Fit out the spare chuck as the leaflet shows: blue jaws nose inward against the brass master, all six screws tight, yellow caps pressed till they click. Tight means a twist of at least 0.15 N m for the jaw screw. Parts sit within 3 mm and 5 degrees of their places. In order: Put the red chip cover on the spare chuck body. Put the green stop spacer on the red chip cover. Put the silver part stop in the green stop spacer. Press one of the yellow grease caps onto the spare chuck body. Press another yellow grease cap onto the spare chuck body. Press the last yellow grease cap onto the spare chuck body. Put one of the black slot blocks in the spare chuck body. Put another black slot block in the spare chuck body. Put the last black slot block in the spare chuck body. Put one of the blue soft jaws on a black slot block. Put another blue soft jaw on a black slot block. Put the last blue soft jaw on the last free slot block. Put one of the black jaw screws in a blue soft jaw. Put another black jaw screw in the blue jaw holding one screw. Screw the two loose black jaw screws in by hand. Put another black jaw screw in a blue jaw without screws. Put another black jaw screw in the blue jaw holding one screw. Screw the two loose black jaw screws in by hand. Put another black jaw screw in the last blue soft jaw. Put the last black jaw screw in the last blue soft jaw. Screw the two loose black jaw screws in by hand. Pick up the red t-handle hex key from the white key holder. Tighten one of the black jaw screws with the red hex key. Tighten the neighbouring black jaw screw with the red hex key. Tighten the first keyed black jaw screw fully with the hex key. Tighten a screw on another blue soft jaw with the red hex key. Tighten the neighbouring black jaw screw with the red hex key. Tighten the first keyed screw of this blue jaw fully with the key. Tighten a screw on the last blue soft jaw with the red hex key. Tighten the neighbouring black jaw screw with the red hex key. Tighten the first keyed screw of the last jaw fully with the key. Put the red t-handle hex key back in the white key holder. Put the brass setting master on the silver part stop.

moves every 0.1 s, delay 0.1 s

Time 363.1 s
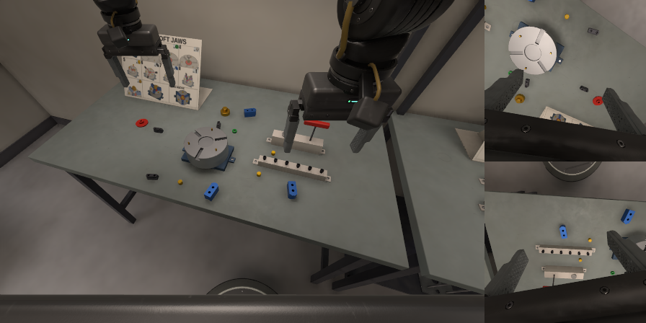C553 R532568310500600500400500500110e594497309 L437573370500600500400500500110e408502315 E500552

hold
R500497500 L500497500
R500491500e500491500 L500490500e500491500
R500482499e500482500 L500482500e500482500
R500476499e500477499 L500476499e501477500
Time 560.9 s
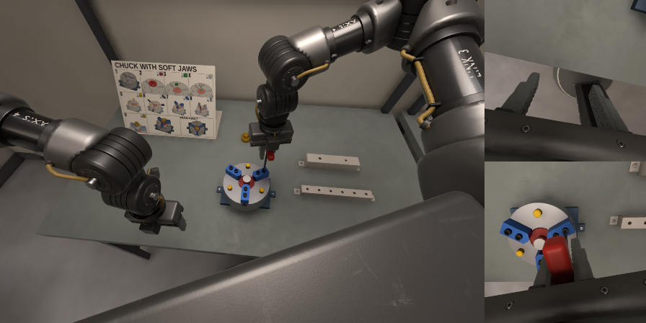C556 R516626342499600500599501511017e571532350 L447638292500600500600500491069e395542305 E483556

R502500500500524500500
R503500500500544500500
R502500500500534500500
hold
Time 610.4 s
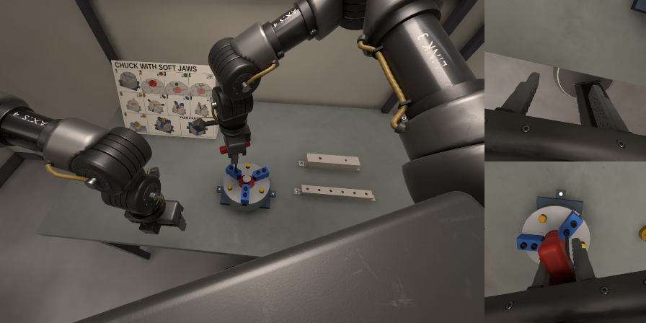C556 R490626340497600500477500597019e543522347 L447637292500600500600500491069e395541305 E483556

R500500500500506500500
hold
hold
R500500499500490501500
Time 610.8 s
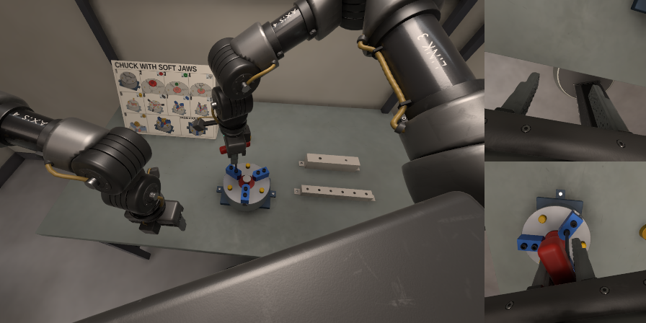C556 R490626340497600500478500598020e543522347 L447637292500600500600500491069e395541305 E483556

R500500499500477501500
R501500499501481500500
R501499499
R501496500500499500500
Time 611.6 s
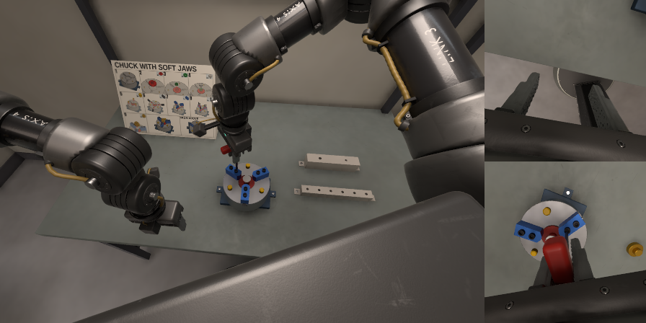C556 R491622337497600499446499584017e544518345 L447638292500600500600500491069e395541305 E483556

R512496475500464500500e502488496
R514498473499462500500e502491497
R514499475499466499500
R510499482500474500500
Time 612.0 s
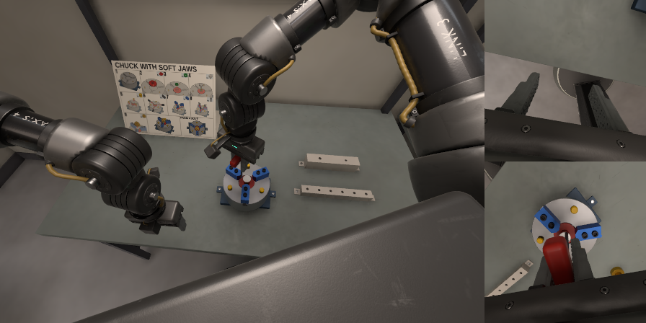C556 R497621327498600498411500546017e544514344 L447638292500600500600500491069e395542305 E483556

R506499487500481500500
R503499494
R501500498500497499500
hold
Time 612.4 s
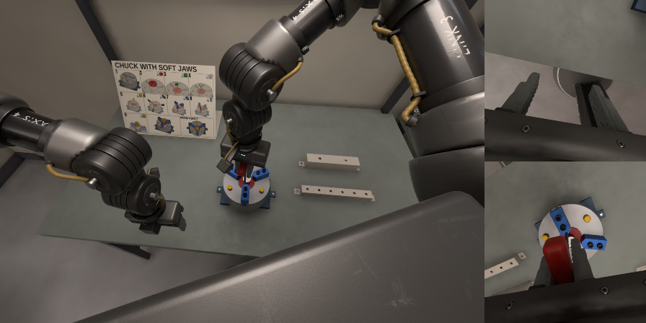C556 R499621324499600498405500530017e544514344 L447638292500600500600500491069e395542305 E483556

hold
R501501499499491500500
R503503498499480501500
R504505497500470501500
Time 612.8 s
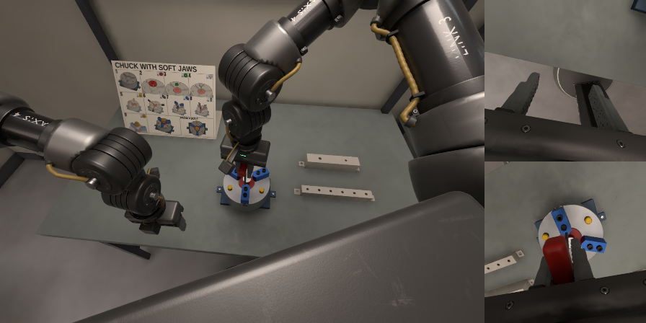C556 R499622323499600497401500516017e544514344 L447638292500600500600500491069e395542305 E483556

R504505496500465500500e495501499
R503505496499468499500e494500499
R502504497499476500500e496500499
R501506498500486500500e496504501
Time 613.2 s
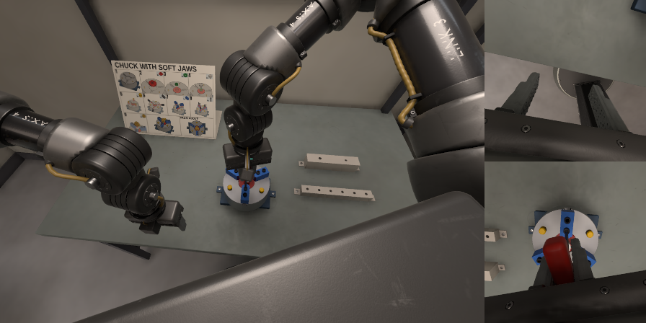C556 R500624322501600496404500472017e543515344 L447638292500600500600500491069e395541305 E483556

R501506499500498500500
R499504500500520500500
R498502499500540500500
R497501499500549500500e502503501
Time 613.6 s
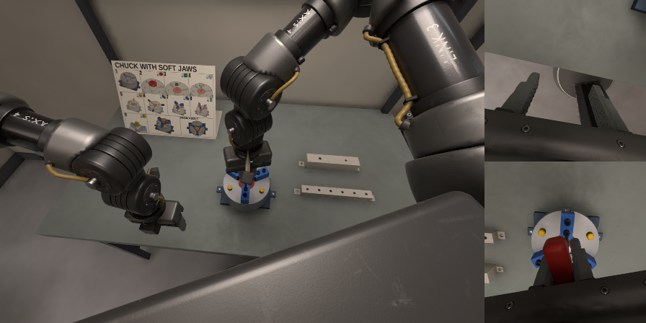C556 R500626321500600496400500496017e543517345 L447638292500600500600500491069e395542305 E483556

R496500500500552500500
R497500501499552500500
R497500502499552500500e503503502
R497500502499551500500
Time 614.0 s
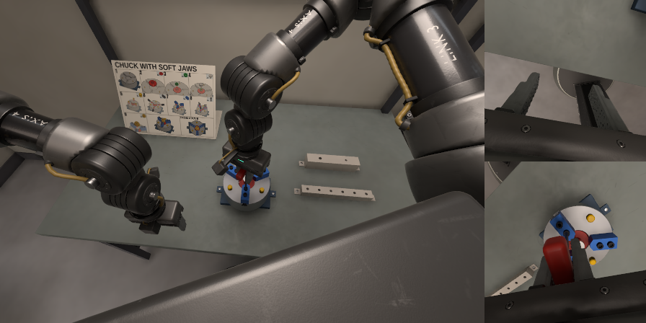C556 R499626322497600497425500566017e544518346 L447638292500600500600500491069e395541305 E483556

R498500503500552500500
R499500503500552500500e501501500
R499500503500549501500
R499500502500531500500
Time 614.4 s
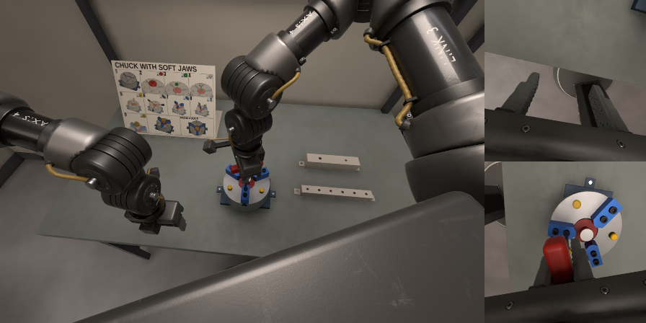C556 R498626323496600499489500599017e544519346 L447638292500600500600500491069e395541305 E483556

R500500500500512500500
R500500500
hold
R500500500500499500500
R500500499500493500500
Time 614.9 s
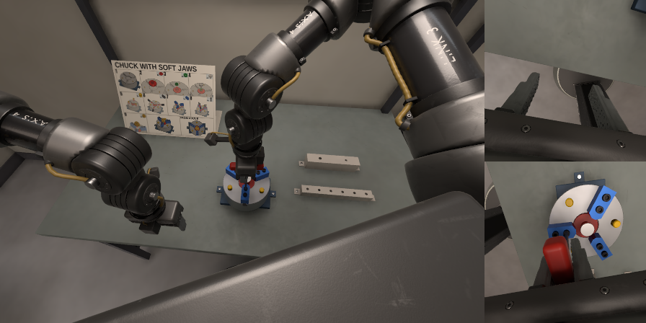C556 R498626324496600499499500600017e544519346 L447637292500600500600500491069e395541305 E483556

R500500499500486500500
R500497499500489500500
R500493499500494500500
R501490497500488500500
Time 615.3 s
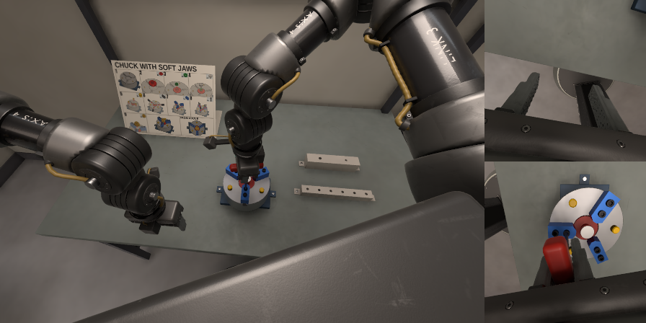C556 R498625323496600499485500599017e545518346 L447638292500600500600500491069e395541305 E483556

R502489495500477500500e501488496
R503492492500461500500e499490496
R504497490500449500500e499495498
R505499489500445501500e498498498
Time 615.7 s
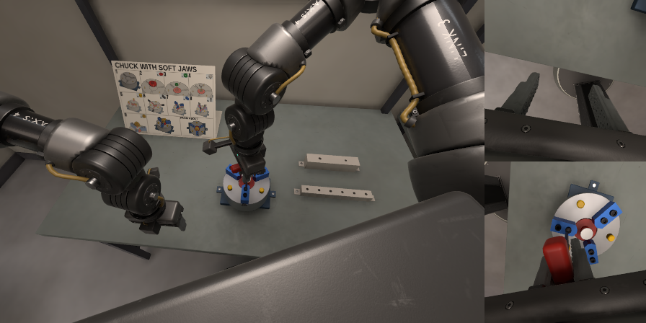C556 R499622321497600498444500583017e544515345 L447638292500600500600500491069e395542306 E483556

R505498490500448500500
R504498491500459500500
R502499494500472500500
R501500497500485500500
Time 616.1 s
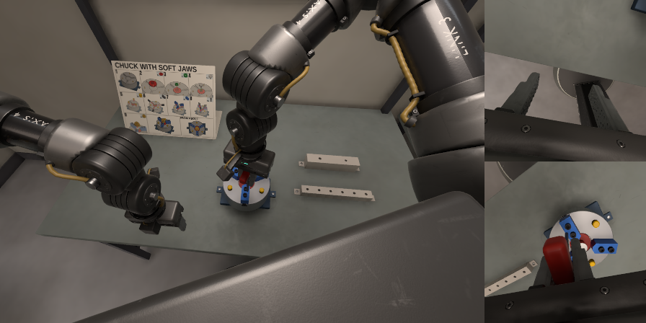C556 R501621317498600496405500530017e544514344 L447638292500600500600500491069e395542305 E483556

hold
R500500500500499500500
hold
hold
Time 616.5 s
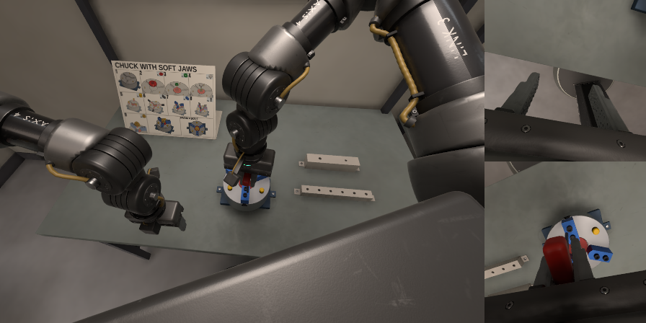C556 R501622316499600496402500521017e543514344 L447638292500600500600500491069e395542305 E483556

R498502499500509500500
R496505499500517500500
R494507500501519500500
R494507500501517500500e490503499
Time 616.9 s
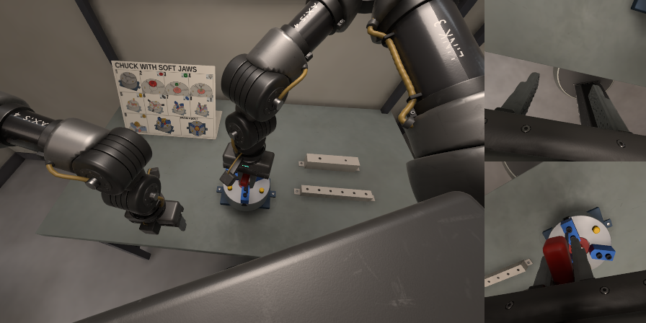C556 R500623316498600496407500536017e542516345 L447638292500600500600500491069e395542305 E483556

R497507499500511500500
R499506500500508500500
R499504501500525500500
R498501502500546500500
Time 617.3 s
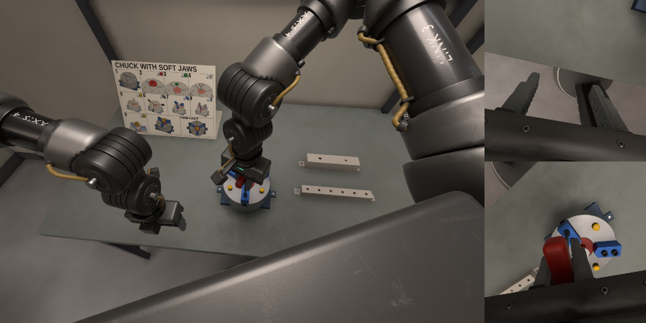C556 R498626316498600497415500553017e540518345 L447638292500600500600500491069e395542305 E483556

R498500503500557500500e499501500
R498500503500558500500
R499500503500558500500e498499499
R500500504500559500500
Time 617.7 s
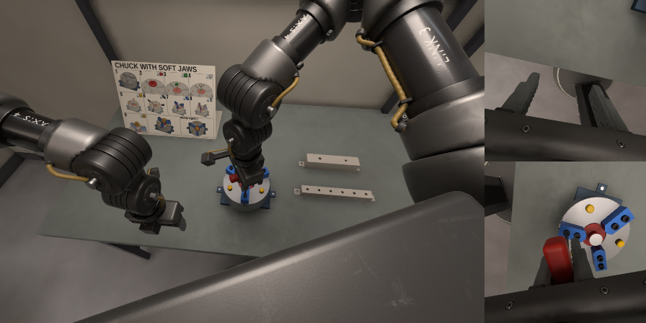C556 R497626318496600500482500598017e540518345 L447638292500600500600500491069e395542305 E483556

R501500504500559500500e498498499
R502500503500559500500e497499499
R502500503501559500500
R503500502500558500500e495498498
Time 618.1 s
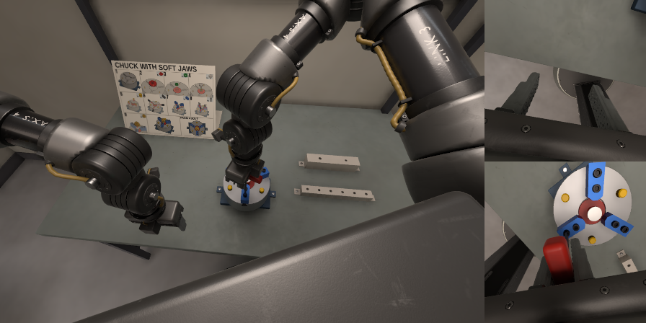C556 R498626319497600503563500578017e539518345 L447638292500600500600500491069e395542305 E483556

R504500502500559500500
R504500501500555500500
R503500500500536500500
R501500500500514500500
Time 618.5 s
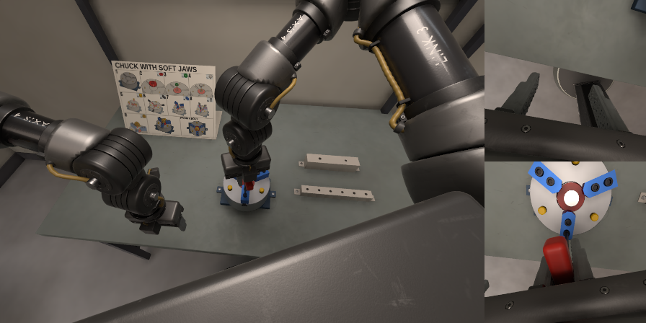C556 R499626320499600504600500509017e538518345 L447638292500600500600500491069e395542305 E483556

hold
hold
R502500500500524500500e497498498
R503500499500544500500
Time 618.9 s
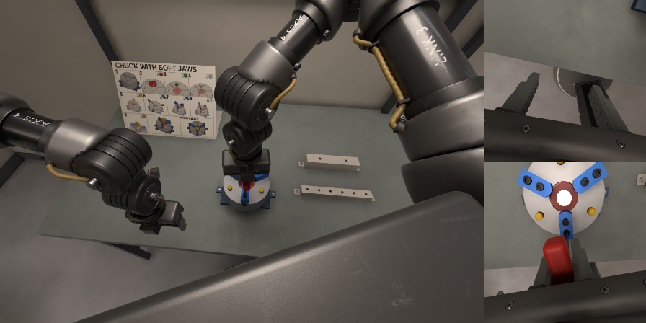C556 R499626320500600504600500501017e538518344 L447638292500600500600500491069e395542305 E483556

R503500499500534500500
hold
hold
R500500500
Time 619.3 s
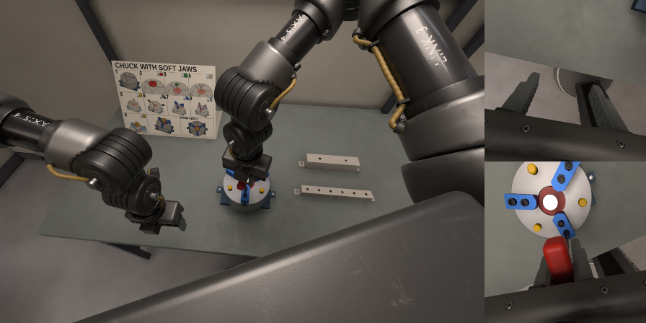C556 R500626320501600504593501464017e538518344 L447638292500600500600500491069e395542305 E483556

R500500500500505499500
R502500499500525500500
R503500498500542500500e499499499
R502500498500532500500
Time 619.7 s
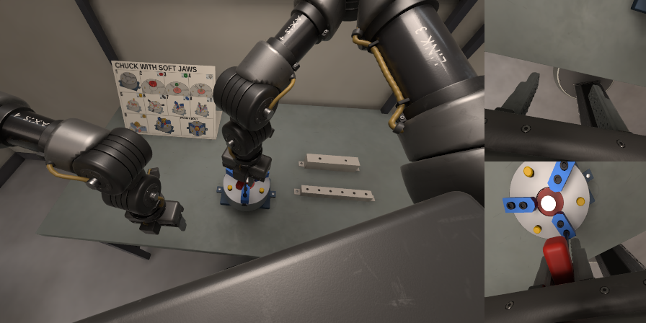C556 R500626320502600504582501443017e538518344 L447638292500600500600500491069e395542305 E483556

R501500499
R501500500499503500500
hold
hold
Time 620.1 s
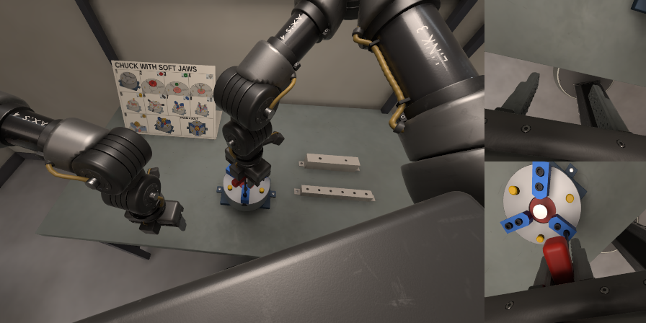C556 R501626319502600503570501429017e538517344 L447638292500600500600500491069e395542305 E483556

R501500498500525499500
R502500497500544499500
R502500497500533500500
R501500499500514500500
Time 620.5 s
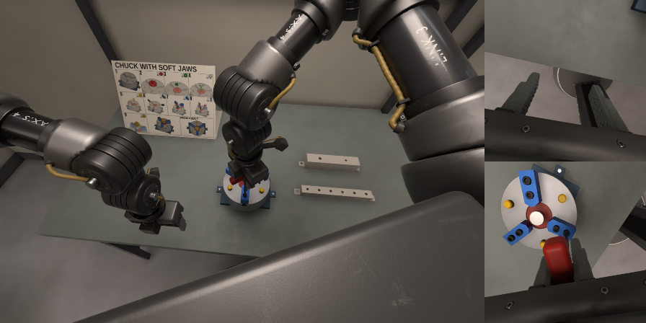C556 R501626319503600502540501408017e538518345 L447638292500600500600500491069e395542305 E483556

Re498498499
hold
hold
R501500498500525500500
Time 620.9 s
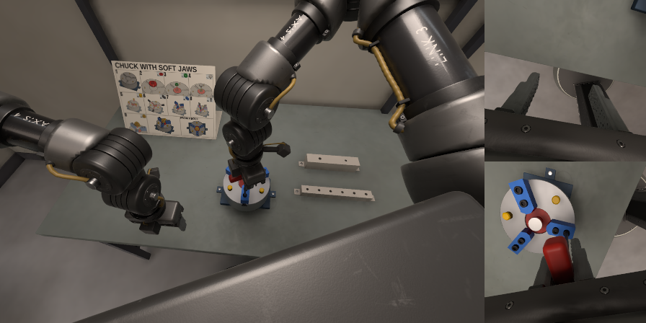C556 R501626319503600502535501406017e538518344 L447638292500600500600500491069e395542305 E483556

R501500497500544500500
R501500497500534500500e500500500
hold
hold
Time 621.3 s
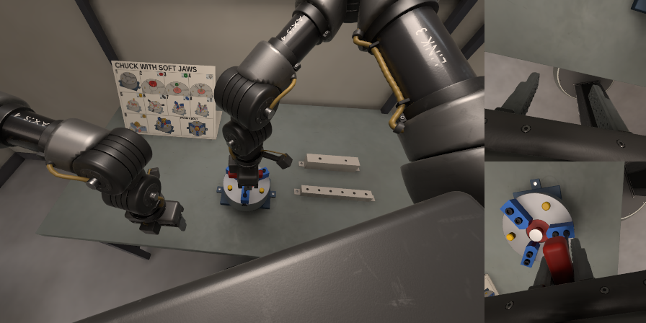C556 R501626318503600501495501400017e538518344 L447638292500600500600500491069e395542305 E483556

R500500500499502499500
hold
hold
R500500498500519500500
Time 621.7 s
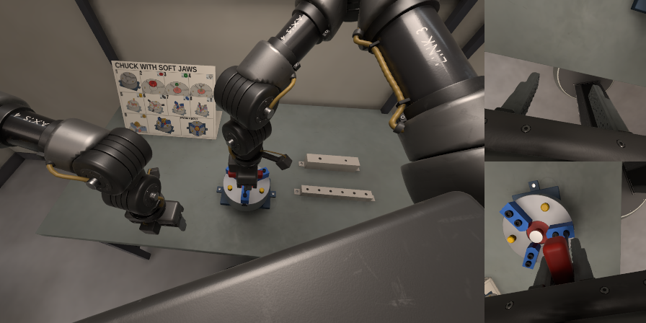C556 R501626318504600500495500400017e538518345 L447638292500600500600500491069e395542305 E483556

R500500497500533500500
R500500498500525500500
R500500499500511500500
hold
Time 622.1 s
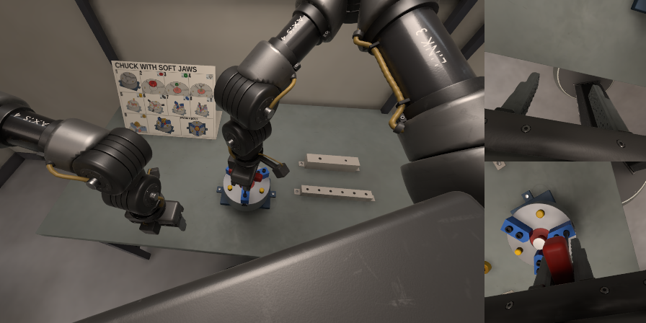C556 R501626317504600499466500406017e539519345 L447638292500600500600500491069e395542305 E483556

hold
R500500499500511500500
R500500499500519500500e500499499
R500500499500516500500
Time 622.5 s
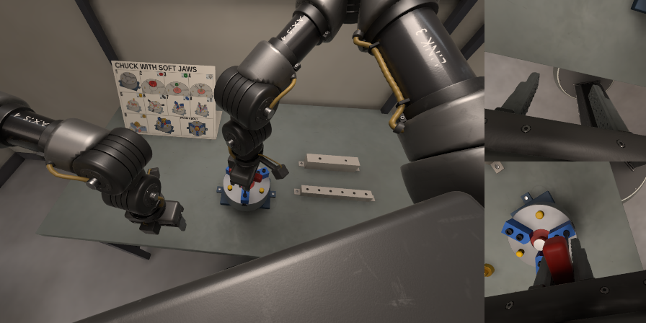C556 R501626317503600499458500409017e539519345 L447638292500600500600500491069e395542305 E483556

hold
hold
R501500500500492500500
R501500501500484500500
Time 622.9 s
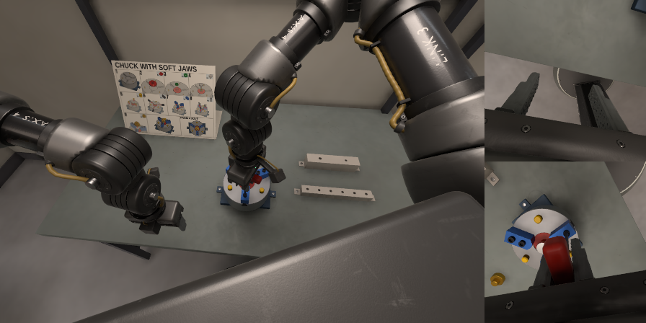C556 R501626317503600499451500413017e539518345 L447638292500600500600500491069e395542305 E483556

R501497501500487500500
R500493500500493499500
R500491500500488499500
R500492500500477500500
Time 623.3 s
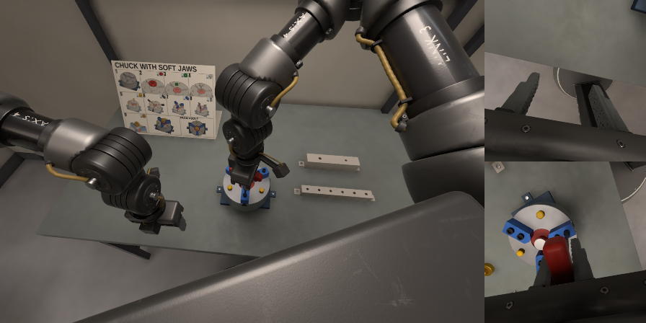C556 R501624317504600499467500405017e539516344 L447638292500600500600500491069e395542305 E483556

R500495500500462500500e498492497
R500497500500452500500e495494496
R500498500500446500500
R500499500500445500500
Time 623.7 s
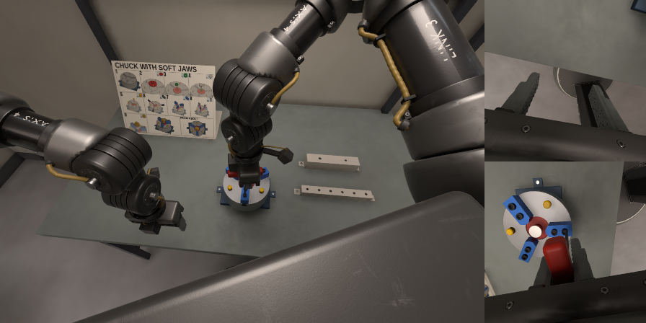C556 R501623317504600501526500403017e538514343 L447638292500600500600500491069e395542305 E483556

R500499500500444500500e498498498
R499499500500444500500
R499498500500444500500
R500499500500443500500
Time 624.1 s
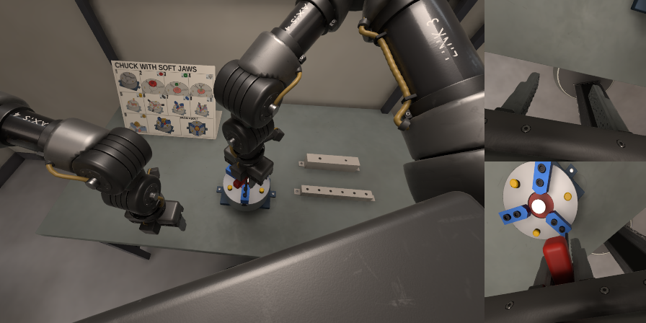C556 R501622317502600503588500453017e538514343 L447638292500600500600500491069e395542305 E483556

R500499500501444500500e504500501
R499499500500444500500
R499499499500444500500e505501501
R499499499500444500500
